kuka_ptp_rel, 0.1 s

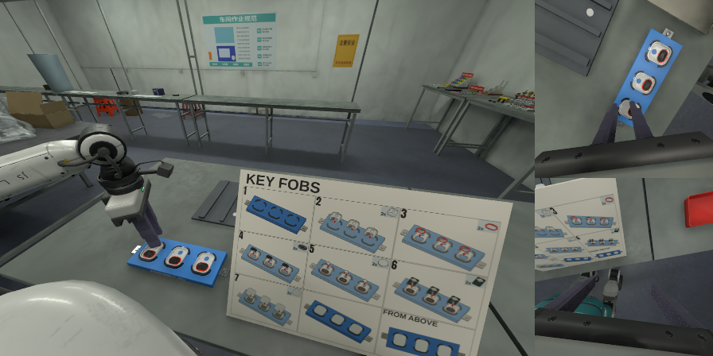R joints 131 51 -87 119 -50 106 -106, 300 -200 1072, 0 0 -100, 0 -100 0, 128. L joints 98 111 -89 132 -86 98 -16, 241 451 873, 0 0 -100, -59 -80 0, 28. Torso joints 276. Base. Camera 144 47 1263, 70 44 -57, 53 -85 0

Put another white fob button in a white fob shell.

L: PTP_REL {A1 -0.85, A2 -4.98, A3 0.27, A4 -1.79, A5 0.12, A6 -0.70, A7 10.36}
